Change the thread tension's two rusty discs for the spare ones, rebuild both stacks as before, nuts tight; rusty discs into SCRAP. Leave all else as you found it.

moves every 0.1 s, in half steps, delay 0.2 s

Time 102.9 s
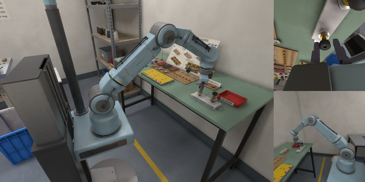C531 R597620447500600500467500406035e529535417

R501478504
R504462501500492500500
R508456487500468500500
R516460467500448500500
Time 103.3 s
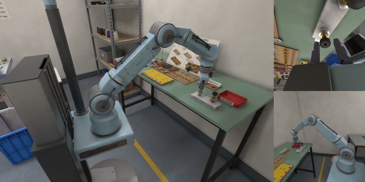C531 R597616447500600500467500406035e528534417

R525472445500440500500
R530488433500438500500
R530500433500438500500
R524506447500438500500
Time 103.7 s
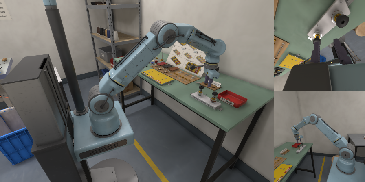C531 R602609438500600500504500400035e529533411

R516512467500438500500
R507512485500450500500
R502508493498472501500
hold
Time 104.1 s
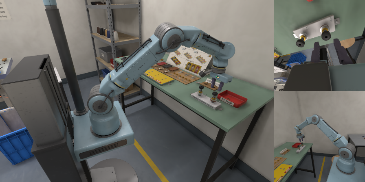C531 R606611429500600500548500412035e532535403

hold
hold
R507516502500540500500
R511532502502574499500
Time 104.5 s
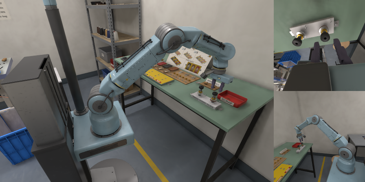C531 R606611428500600500554500416035e533535402

R510538503502558499500
R502532499500526500494
R501520497
R502506495500502500484
